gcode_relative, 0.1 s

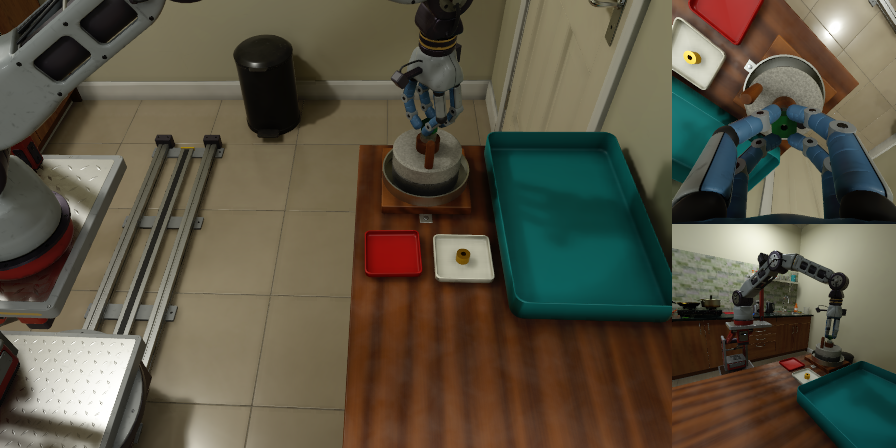R 939 260 978, 0 0 -100, -67 75 0, 5, tips 19 -10 146, 18 11 146, -18 12 146, -18 -11 146. Camera 855 -561 1624, -8 66 -75, 100 7 -5

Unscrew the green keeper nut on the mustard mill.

G91 G1 X0.1 Y0.0 Z-2.1 A0.0 B0.0 C-3.5 S7.1
